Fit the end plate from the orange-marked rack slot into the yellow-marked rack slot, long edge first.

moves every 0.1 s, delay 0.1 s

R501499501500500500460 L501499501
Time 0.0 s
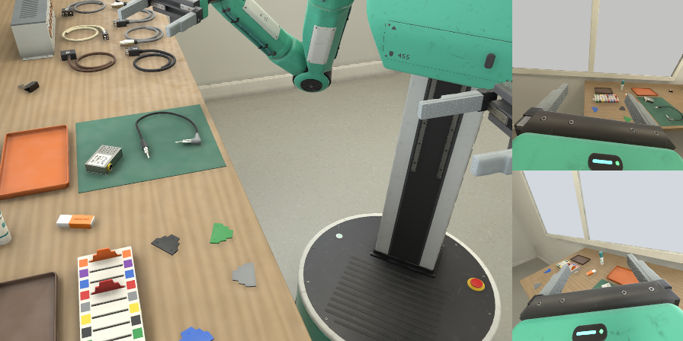C537 R446589483444507417417494555110e538649556 L549573362402508483484507598110e645648398

R499500499501500499460
R497502495502500498460
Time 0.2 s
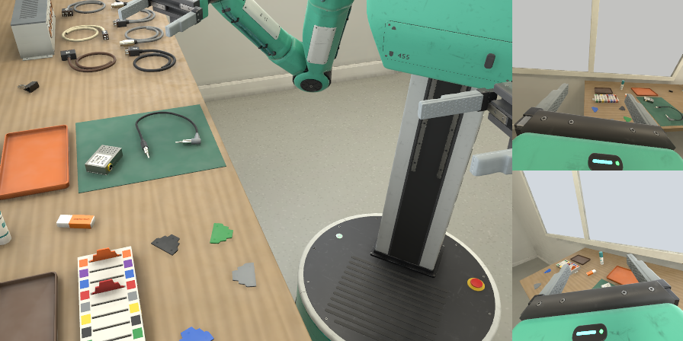C537 R446589483444508417417494555087e538648556 L549573362402508483484507598110e645648398

R493504490505500496460
R490506486508501494460
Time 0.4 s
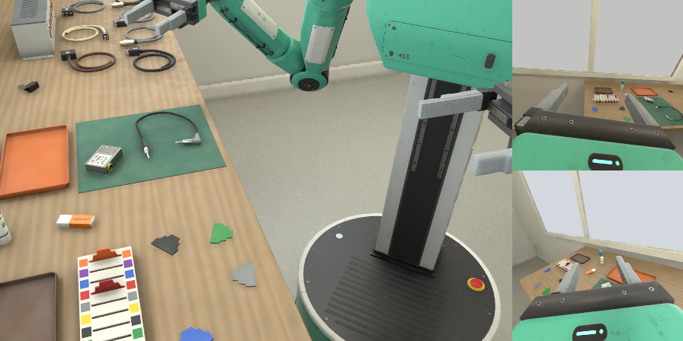C537 R445590482444510418417494555058e536648556 L549573362402508483484507598110e645648398

R488509483511500491476
R488510481514500489500
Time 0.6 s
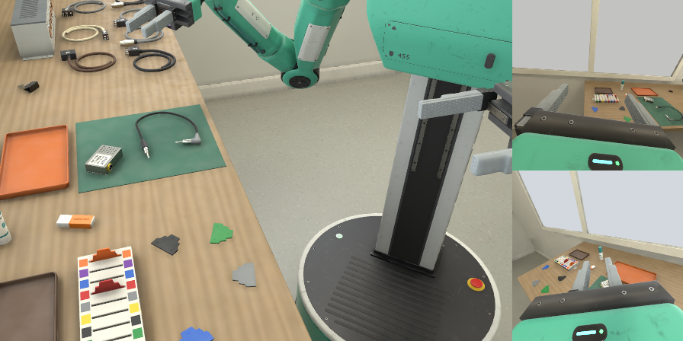C537 R443591478445518419417495555024e530647558 L549573362402508483484507598110e645648398

R488510481515501489500
R489510481516501489500
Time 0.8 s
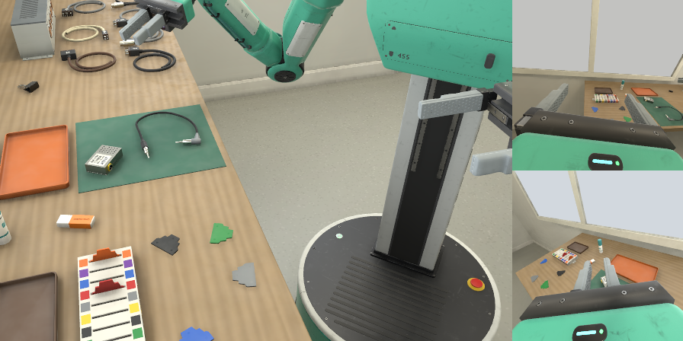C537 R439594473447534422416496555024e514642561 L549573362402508483484507598110e645648398

R491510481515501488500
R492510481516501488500
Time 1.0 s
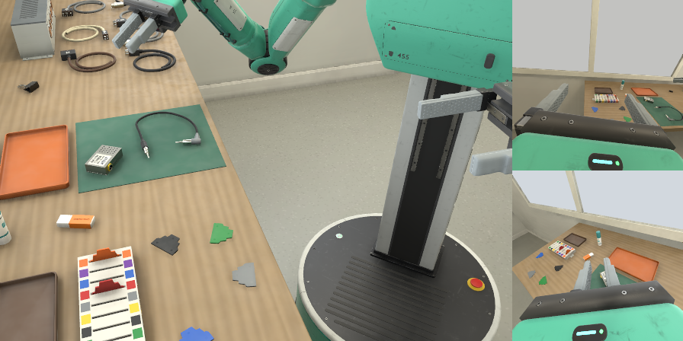C537 R437597469451547427416498555024e502636562 L549573362402508483484507598110e645648398

R492510481515503488500
R492509479514506488500
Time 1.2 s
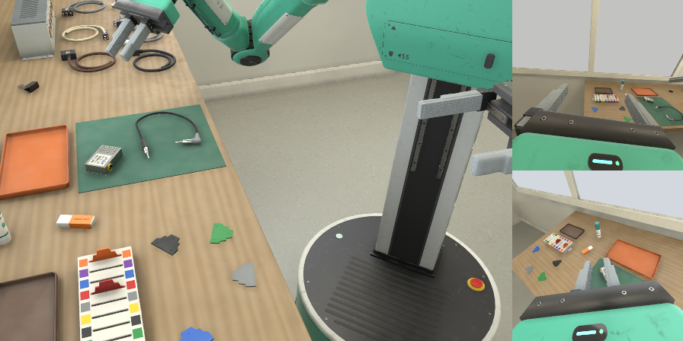C537 R435599466453556431417498555024e497633562 L549573362402508483484507598110e645648398

R491510473512510490500
R490511466508513493500
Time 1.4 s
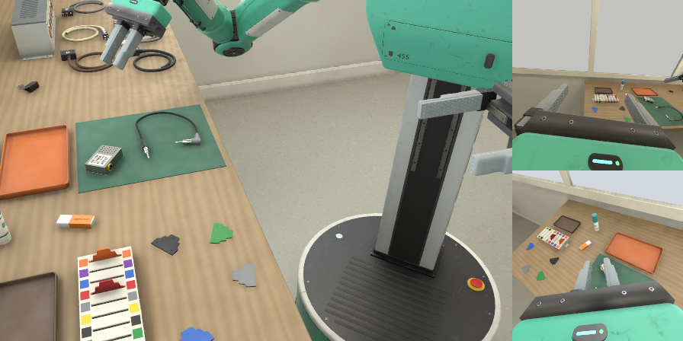C537 R432602459455568442421500561024e480622560 L549573362402508483484507598110e645648398

R490511460504516496500
R493511456502518498500
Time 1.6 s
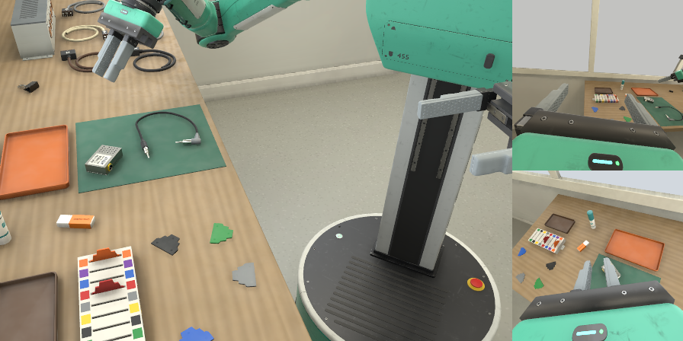C537 R430605451452572450428500570024e470615555 L549573362402508483484507598110e645648398

R497509458500517500500
R501508462499516501500e466473464
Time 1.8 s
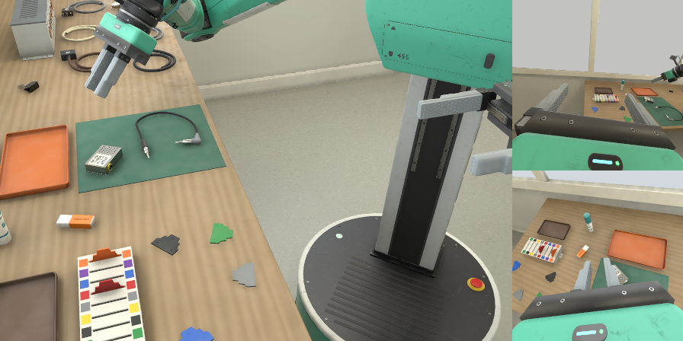C537 R429606444447573456436500577024e465611552 L549573362402508483484507598110e645648398

R504507466499515500500e472480461
R507506466499515500500e481500449
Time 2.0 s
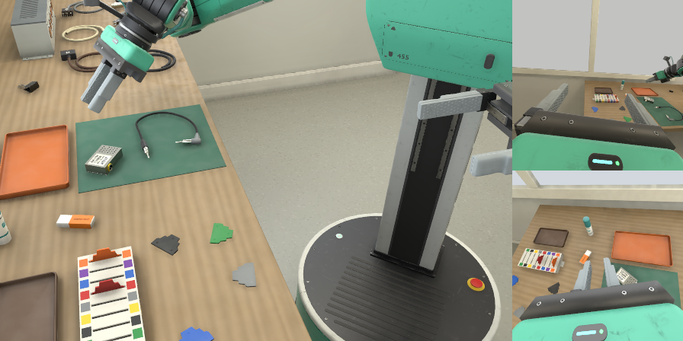C537 R429609435441572464447500585024e455604540 L549573362402508483484507598110e645648398

R510507463499515500500e491519438
R514509458499514500500e495518434
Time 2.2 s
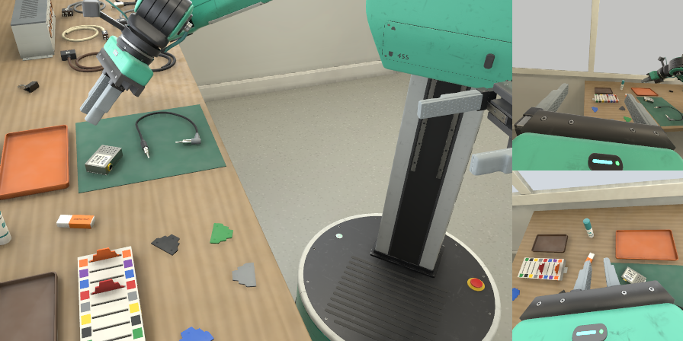C537 R430611427437572471457500591024e453607528 L549573362402508483484507598110e645648398

R517510455500513500500e495506434
R518512452500510500500e494497439
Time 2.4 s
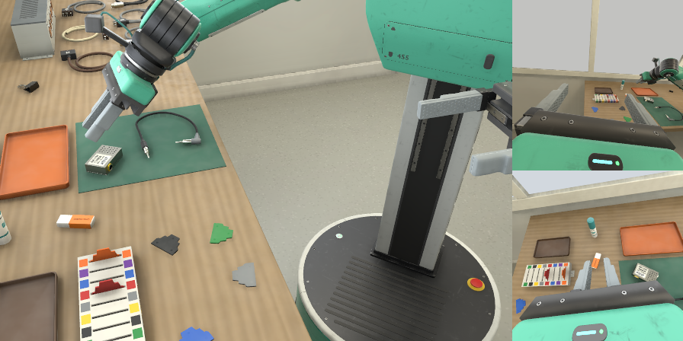C537 R433613417435572477467500594024e452609514 L549573362402508483484507598110e645648398

R518517451499505500500e495491448
R515522453e497488457
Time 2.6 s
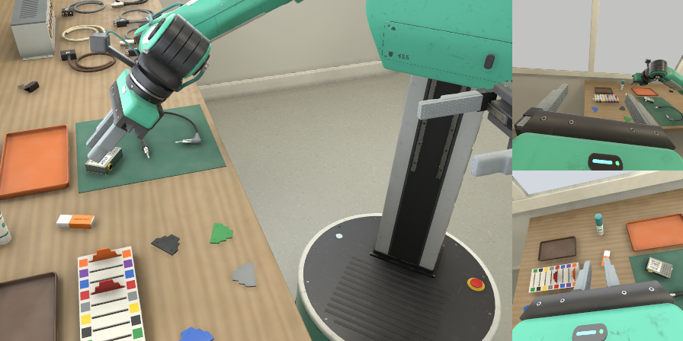C537 R437617407434572480471500596024e450607503 L549574362402508483484507598110e645648398

R513528455e499488461
R509531461500499500500e499488468
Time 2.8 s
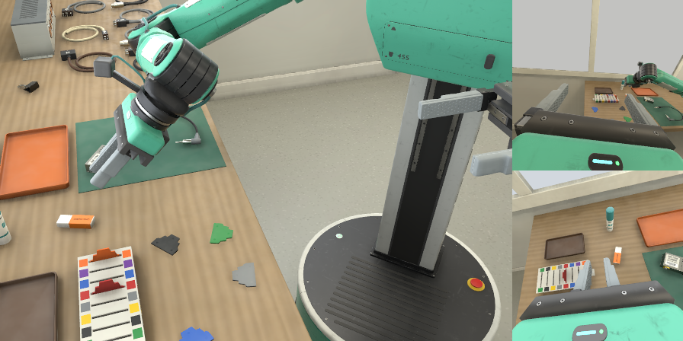C537 R439622397433572480472500596024e450604495 L549573362402508483484507598110e645648398

R505532470e499489477
R502528481e499491485
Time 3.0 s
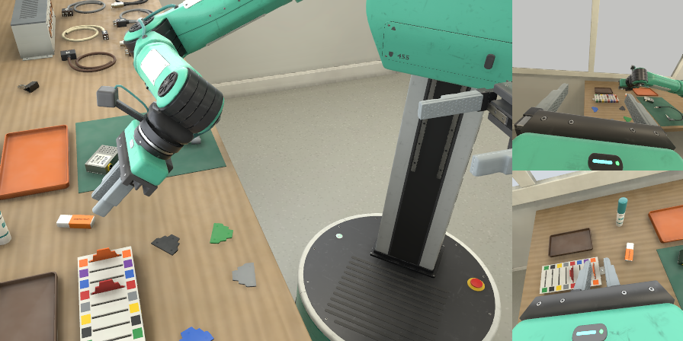C537 R440627392433572481472499596024e450603491 L549573362402508483484507598110e645648398

R500521490e499495492
R500512496e500498496
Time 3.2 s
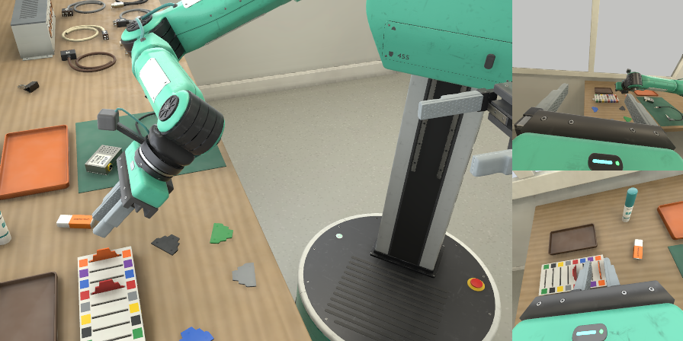C537 R440634388433572480472500596024e449600488 L549574362402508483484507598110e645648398

Re500499498
hold
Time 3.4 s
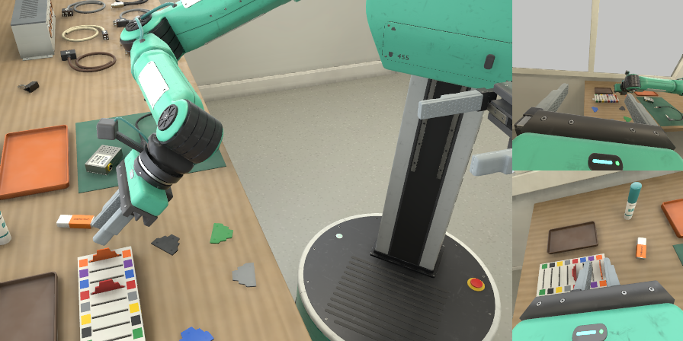C537 R440635387433572480471500596024e449600487 L549573362402508483484507598110e645648398

hold
R501499500
hold
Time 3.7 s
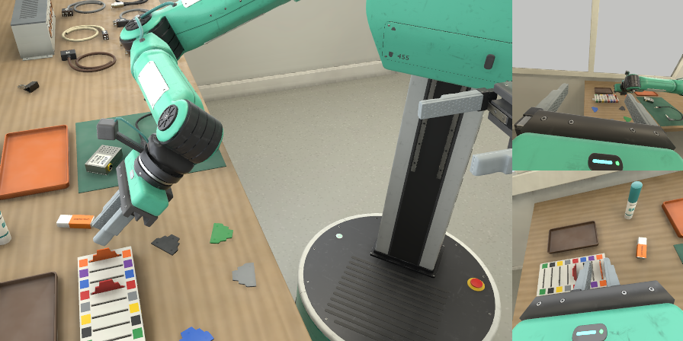C537 R440635387434572480471500596024e449600487 L549573362402508483484507598110e645648398

hold
R502499501
R502498501
hold
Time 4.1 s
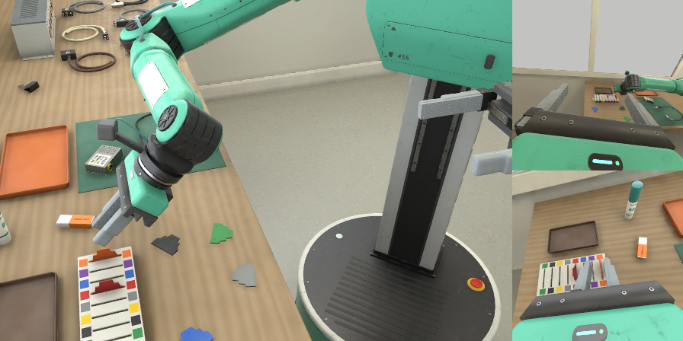C537 R440635387434572480471500596024e449600487 L549573362402508483484507598110e645648398

hold
hold
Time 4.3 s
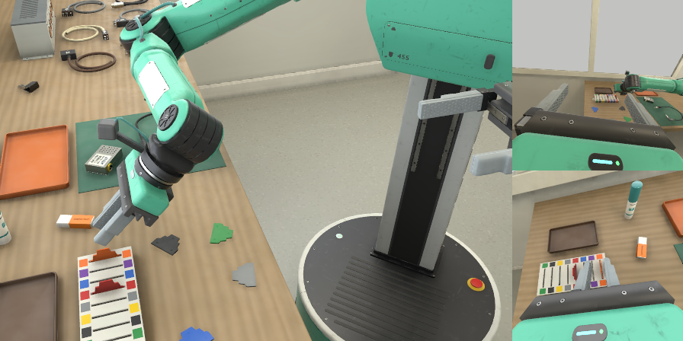C537 R440635387434572480471500596024e449600487 L549573362402508483484507598110e645648398

R501502501
R501506501e499496499
R500512502e497492499
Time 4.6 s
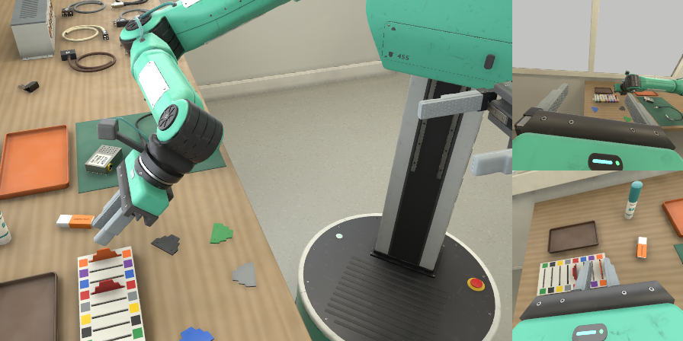C537 R440635387434572480471500596024e449600488 L549573362402508483484507598110e645648398

R499515502
R499518501
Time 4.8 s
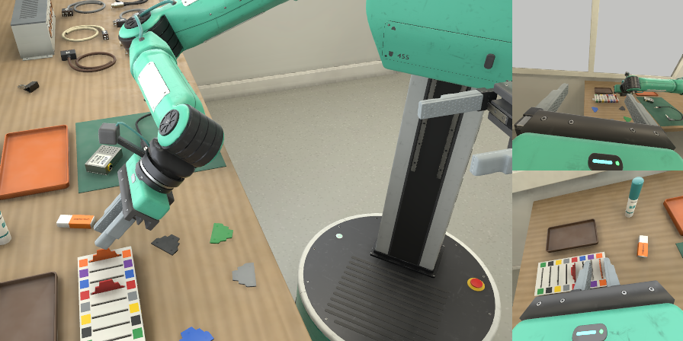C537 R440638388433572480471500596024e449598488 L549573362402508483484507598110e645648398

R498517500
R498513500
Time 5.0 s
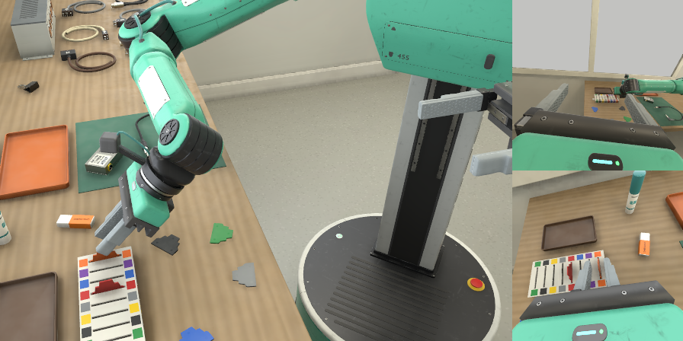C537 R440643388434572480471500596024e449600488 L549573362402508483484507598110e645648398

R499508500
R500503500
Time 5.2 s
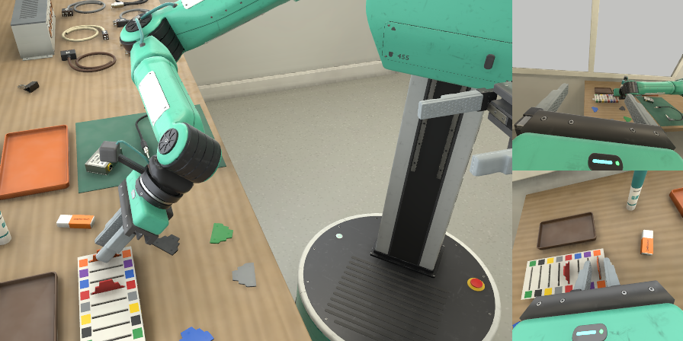C537 R439645388434572480471500596024e449600488 L549573362402508483484507598110e645648398

hold
hold
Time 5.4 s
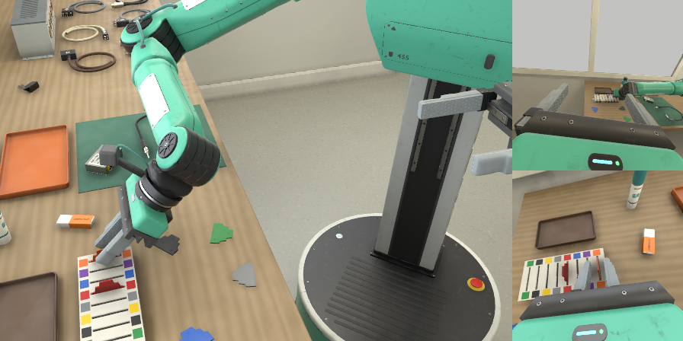C537 R439646388434572480471500596024e449601488 L549573362402508483484507598110e645648398

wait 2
R501499501500500500476
hold
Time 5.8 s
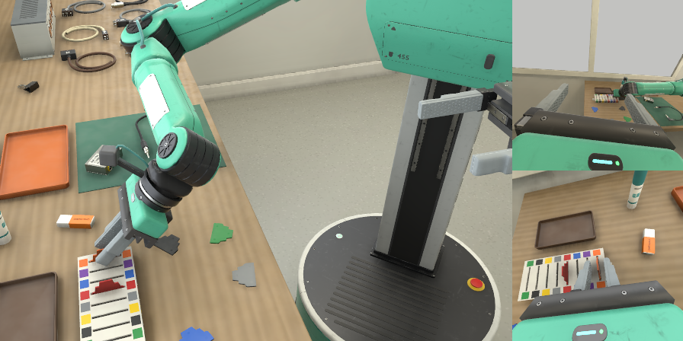C537 R439646388434572480471500596024e449601488 L549573362402508483484507598110e645648398

hold
hold
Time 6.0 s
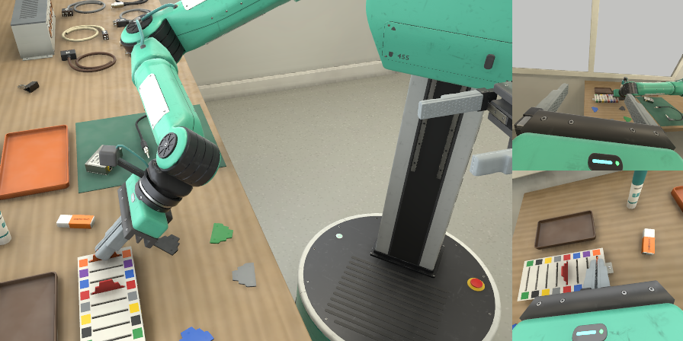C537 R439646388434572480471500596001e449601488 L549573362402508483484507598110e645648398

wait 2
R501495500
R501492500
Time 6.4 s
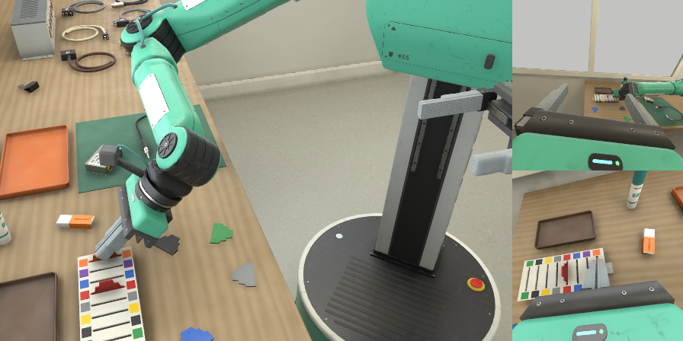C537 R439646388434572480471500596001e449601488 L549573362402508483484507598110e645648398

R501488501
R501485501
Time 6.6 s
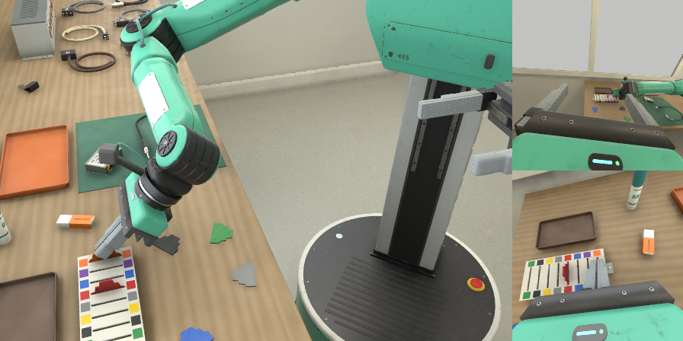C537 R439645388434572480471500596001e449600488 L549573362402508483484507598110e645648398

R501481500
R502479498
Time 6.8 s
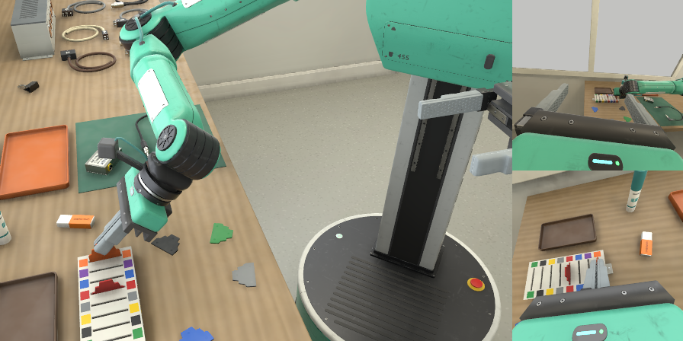C537 R439641388434572480471500596001e449599488 L549573362402508483484507598110e645648398

R504480490
R507483481e502490477
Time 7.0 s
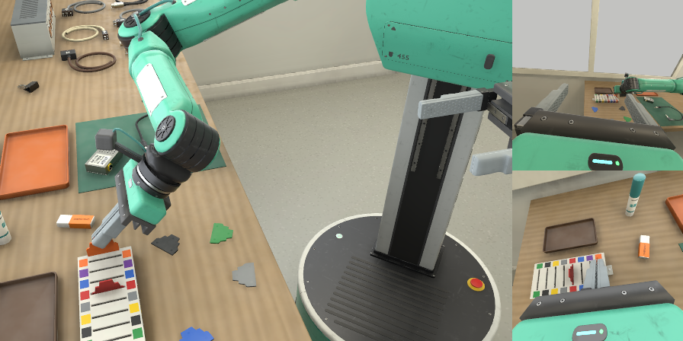C537 R439638387434572480471500596001e448598488 L549573362402508483484507598110e645648398

R510489472e504488469
R511495467e508492465
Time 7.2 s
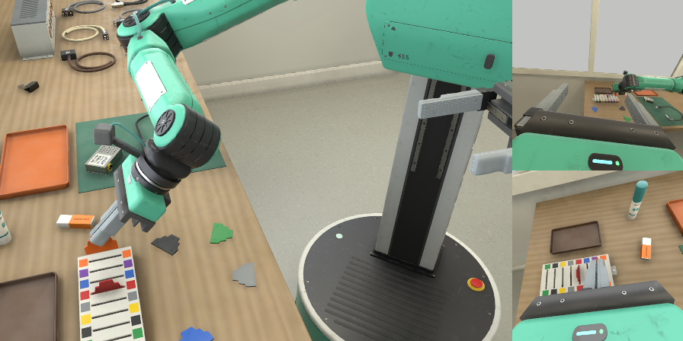C537 R440634382434572480471500596001e449595480 L549573362402508483484507598110e645648398

R512499465e509490464
R512499466e511490464
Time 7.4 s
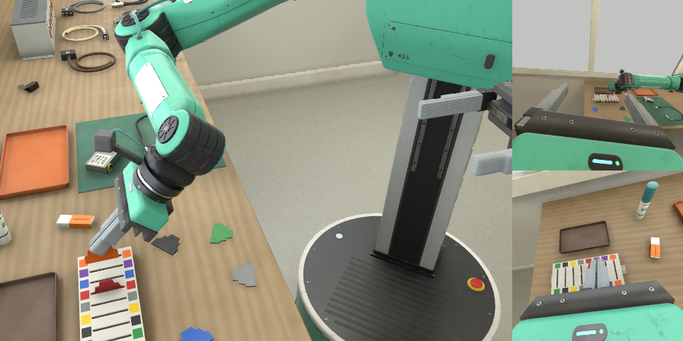C537 R443634375434572480471500596001e451593473 L549573362402508483484507598110e645648398

R511501469e512494468
R510507474e512497473
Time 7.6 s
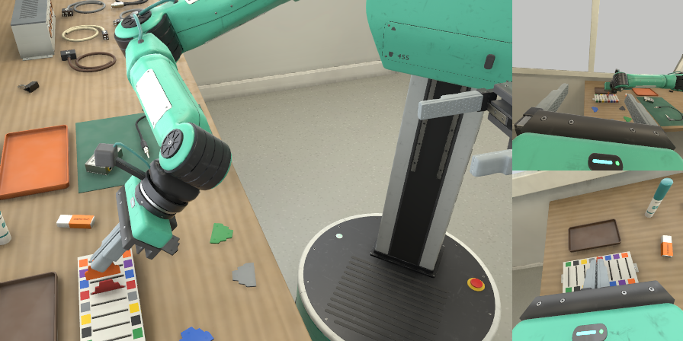C537 R445634368434572480471500596001e453591466 L549573362402508483484507598110e645648398

R506511483e508495481
R503513492e504497491
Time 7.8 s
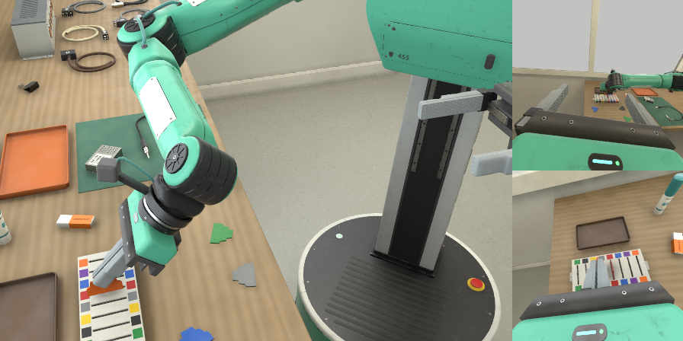C537 R446636364434572480471500596001e454591464 L549574362402508483484507598110e645648398

R501511499
R501507500
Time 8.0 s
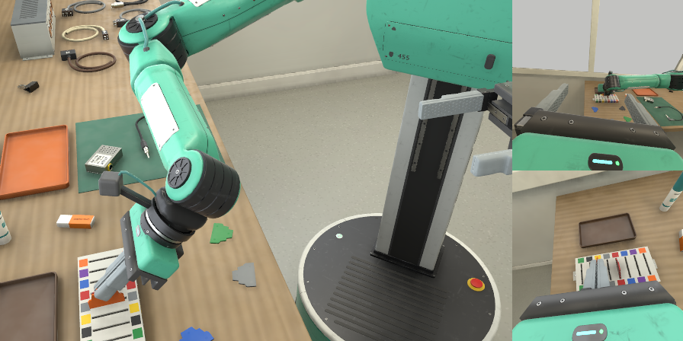C537 R447638361433572480471500596001e455590461 L550573362402508483484507598110e645648398

R501503500
hold
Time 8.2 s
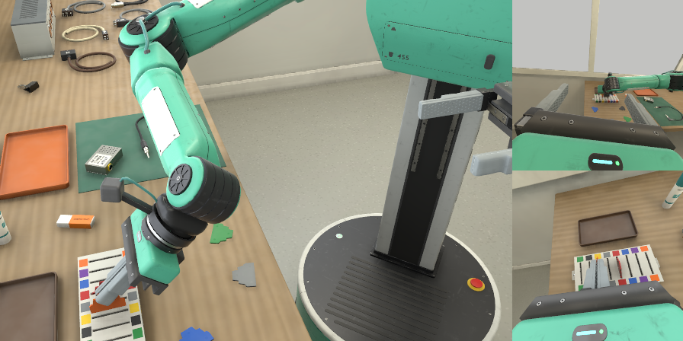C537 R447640361434572480471500596001e456591461 L549573362402508483484507598110e645648398

hold
hold
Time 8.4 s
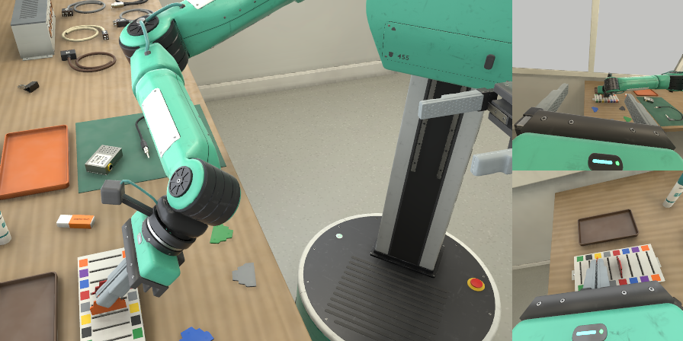C537 R447641361434572480471500596001e456591461 L549573362402508483484507598110e645648398

hold
hold
R500499502
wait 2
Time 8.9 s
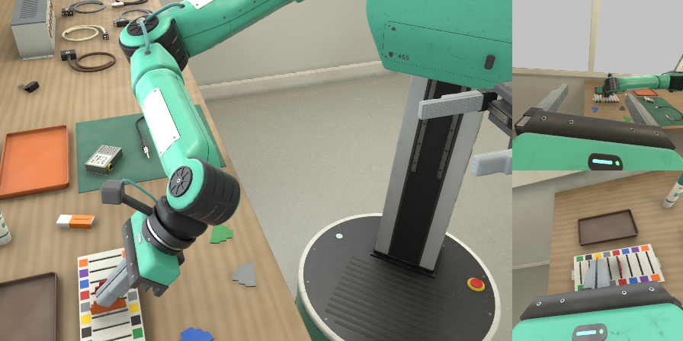C537 R447641361434572480471500596001e455591461 L549573362402508483484507598110e645648398

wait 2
R501501501
R501502501
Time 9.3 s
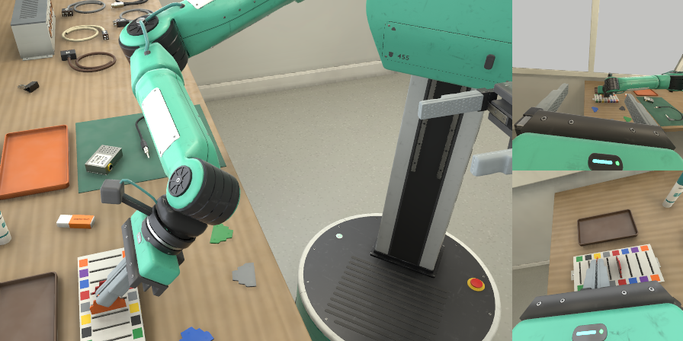C537 R447641361434572480471500596001e455591461 L549573362402508483484507598110e645648398

R501503501
R501503500
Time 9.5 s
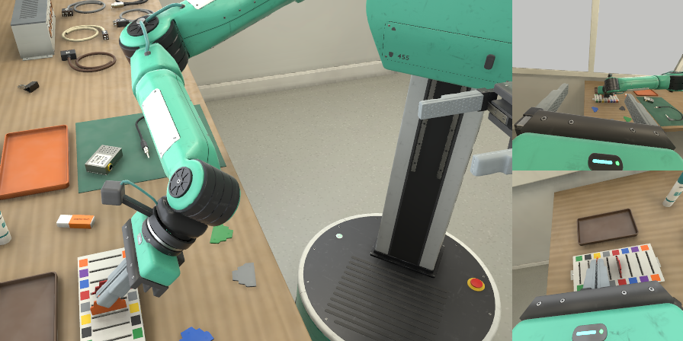C537 R447642362434572480471500596001e456591461 L549573362402508483484507598110e645648398

R501504500
R501504500
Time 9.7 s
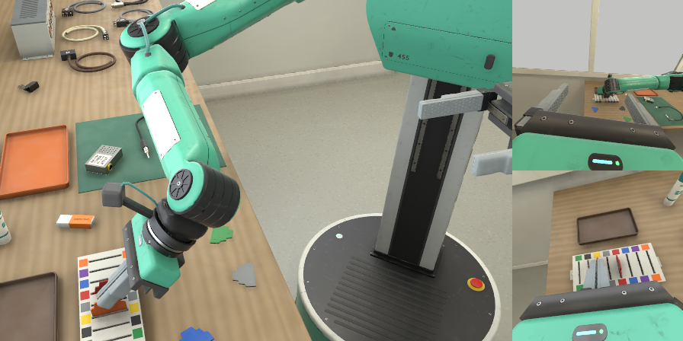C537 R447642362434572480471500596001e456592461 L549573362402508483484507598110e645648398

R501505501
R501504501
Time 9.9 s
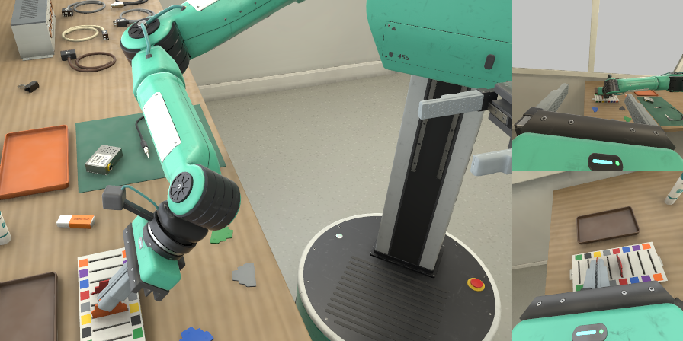C537 R447643361434572480471500596001e456592461 L550573362402508483484507598110e645648398

R501504501
R501504501
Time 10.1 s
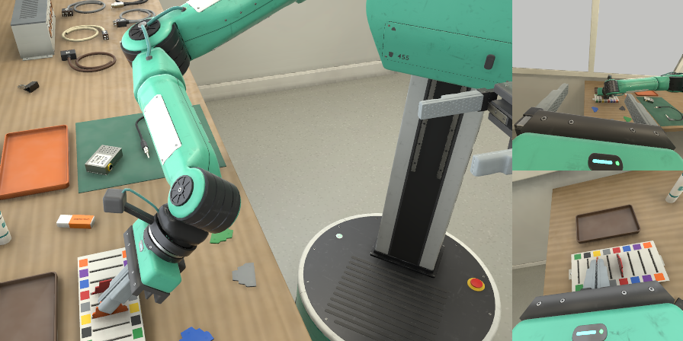C537 R447645361434572480471500596001e456593461 L549573362402508483484507598110e645648398

R500504501
R500502501
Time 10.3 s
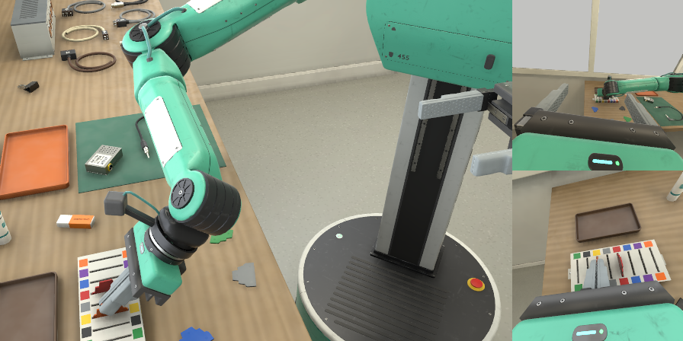C537 R447646361434572480471500596001e456594461 L549573362402508483484507598110e645648398

hold
R501501501
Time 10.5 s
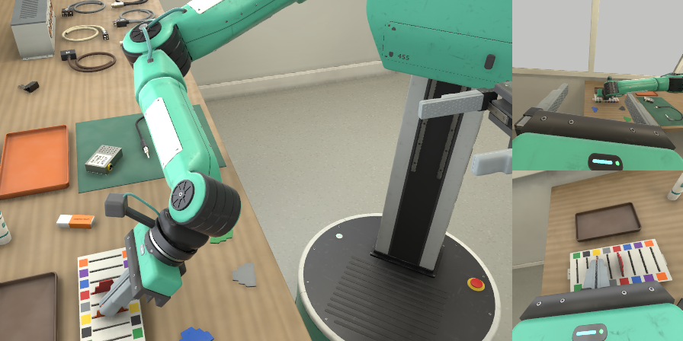C537 R447646361434572480471500596001e456594461 L549573362402508483484507598110e645648398

hold
hold
R500499501
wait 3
R501499501500500500534
hold
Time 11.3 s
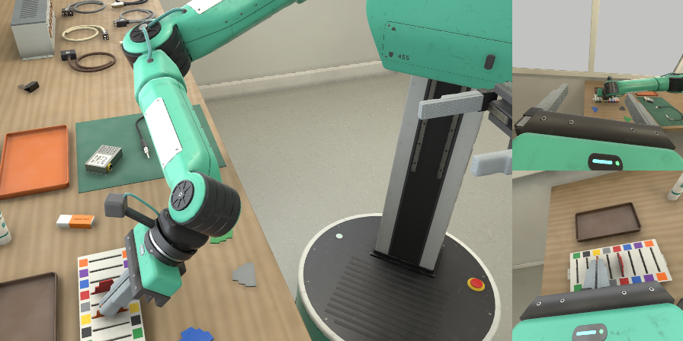C537 R447646361434572480471500596001e456594461 L549573362402508483484507598110e645648398

hold
hold
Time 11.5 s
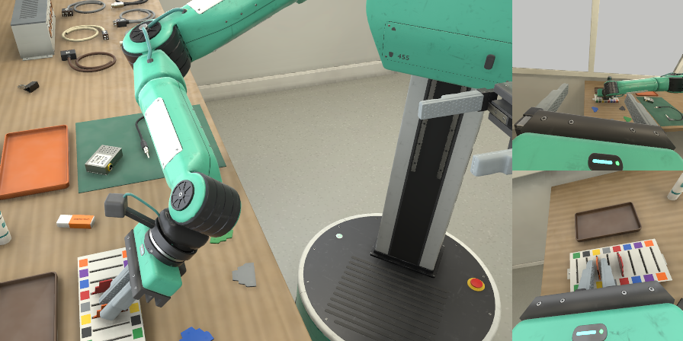C537 R447646361434572480471500596024e456594461 L549573362402508483484507598110e645648398

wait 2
R501497500
R502495501
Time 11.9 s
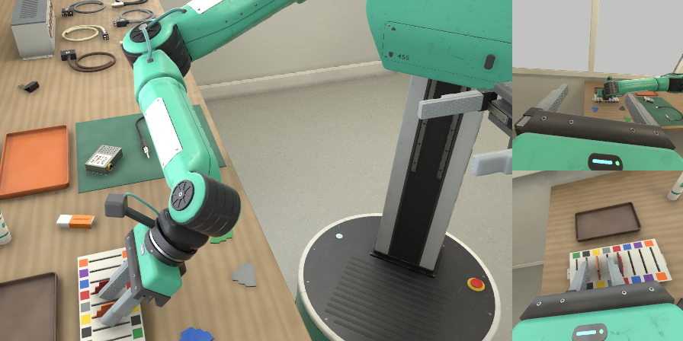C537 R447646361434572480471500596035e456594461 L549573362402508483484507598110e645648398

R503490502
R505482503
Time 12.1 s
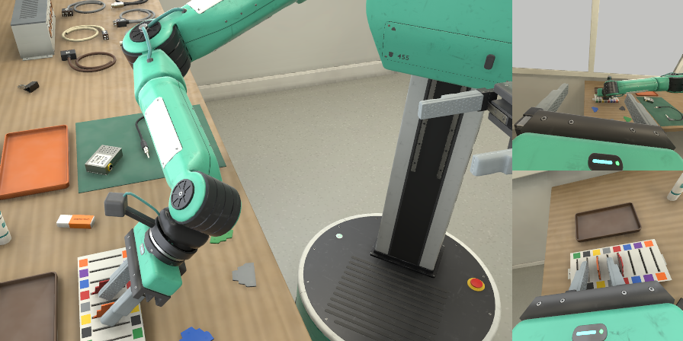C537 R447645362434572480471500596035e456593461 L549573362402508483484507598110e645648398

R509473503
R515467505
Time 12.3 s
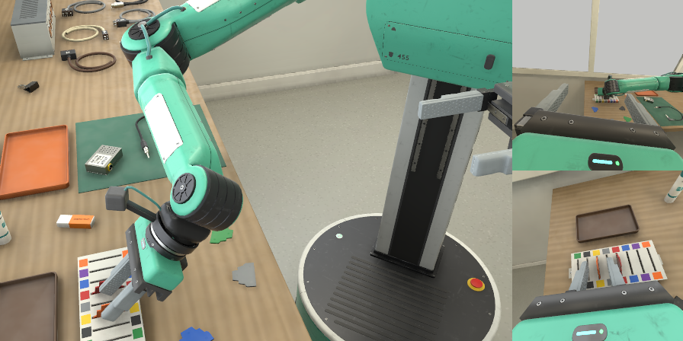C537 R448641362434572480471500596035e455591462 L549573362402508483484507598110e645648398

R519464506e495478496
R522462507e495472494
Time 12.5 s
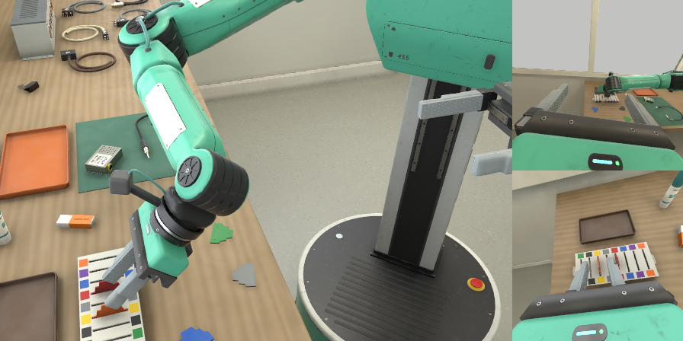C537 R452634363434572480471500596035e454587461 L549573362402508483484507598110e645648398

R521465507e496470493
R519472507e498476494
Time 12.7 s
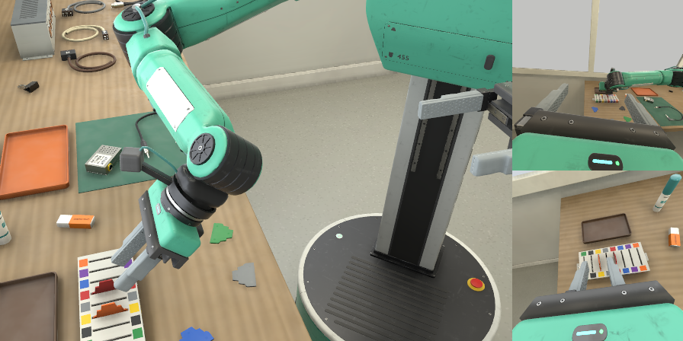C537 R456627364434572479470500596035e453581460 L549573362402508483484507598110e645648398

R515478506e499481495
R510485504e500487496
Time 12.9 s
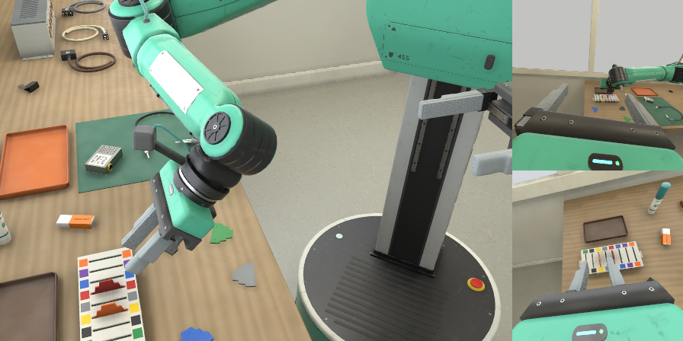C537 R459622365434572479471500596035e453578460 L550573362402508483484507598110e645648398

R506490502e501490495
hold
